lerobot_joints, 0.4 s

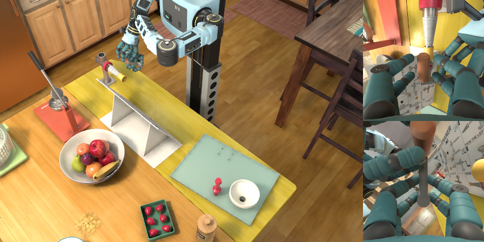R joints -5 38 -35 109 -30 44 -159, 358 -5 190, 21 94 27, 65 7 -76, 8, tips 18 -12 130, 19 12 131, -19 16 131, -19 -16 131. L joints 89 9 -90 115 60 -102 109, 407 -37 239, 52 6 -85, -85 -10 -52, 31, tips 18 24 131, 19 -23 131, -19 -24 131, -19 24 131. Torso joints 857. Base. Camera 1016 1174 1360, -40 -49 -77, -78 62 1
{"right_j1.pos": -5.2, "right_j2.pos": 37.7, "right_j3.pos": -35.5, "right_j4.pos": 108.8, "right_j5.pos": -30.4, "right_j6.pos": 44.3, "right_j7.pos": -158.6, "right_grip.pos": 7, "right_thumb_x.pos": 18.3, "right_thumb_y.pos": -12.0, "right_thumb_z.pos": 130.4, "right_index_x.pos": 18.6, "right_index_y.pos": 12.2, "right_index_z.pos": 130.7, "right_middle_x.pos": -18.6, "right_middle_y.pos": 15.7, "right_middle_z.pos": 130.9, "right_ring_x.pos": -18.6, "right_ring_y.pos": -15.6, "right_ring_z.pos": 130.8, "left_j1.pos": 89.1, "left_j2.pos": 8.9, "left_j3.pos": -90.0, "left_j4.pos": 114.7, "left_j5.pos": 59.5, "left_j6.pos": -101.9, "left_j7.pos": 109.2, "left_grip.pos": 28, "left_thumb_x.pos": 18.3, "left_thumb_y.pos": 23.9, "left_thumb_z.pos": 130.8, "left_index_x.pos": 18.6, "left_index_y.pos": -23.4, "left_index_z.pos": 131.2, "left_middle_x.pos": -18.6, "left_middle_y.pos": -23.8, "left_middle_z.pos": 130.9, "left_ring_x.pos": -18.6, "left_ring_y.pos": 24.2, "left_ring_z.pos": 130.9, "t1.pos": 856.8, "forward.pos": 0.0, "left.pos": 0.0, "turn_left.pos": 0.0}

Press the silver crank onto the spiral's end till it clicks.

{"right_j1.pos": -5.3, "right_j2.pos": 37.8, "right_j3.pos": -35.4, "right_j4.pos": 108.7, "right_j5.pos": -30.3, "right_j6.pos": 44.5, "right_j7.pos": -158.7, "right_grip.pos": 0, "right_thumb_x.pos": 18.4, "right_thumb_y.pos": 11.1, "right_thumb_z.pos": 118.3, "right_index_x.pos": 18.6, "right_index_y.pos": -22.8, "right_index_z.pos": 107.7, "right_middle_x.pos": -18.6, "right_middle_y.pos": -20.3, "right_middle_z.pos": 107.9, "right_ring_x.pos": -18.6, "right_ring_y.pos": 19.4, "right_ring_z.pos": 109.8, "left_j1.pos": 94.4, "left_j2.pos": 12.0, "left_j3.pos": -88.3, "left_j4.pos": 119.7, "left_j5.pos": 64.4, "left_j6.pos": -100.0, "left_j7.pos": 107.8, "left_grip.pos": 28, "left_thumb_x.pos": 18.1, "left_thumb_y.pos": 24.1, "left_thumb_z.pos": 130.8, "left_index_x.pos": 18.6, "left_index_y.pos": -23.2, "left_index_z.pos": 130.8, "left_middle_x.pos": -18.6, "left_middle_y.pos": -23.6, "left_middle_z.pos": 130.9, "left_ring_x.pos": -18.6, "left_ring_y.pos": 24.3, "left_ring_z.pos": 130.8, "t1.pos": 856.9, "forward.pos": 0.0, "left.pos": 0.0, "turn_left.pos": 0.0}
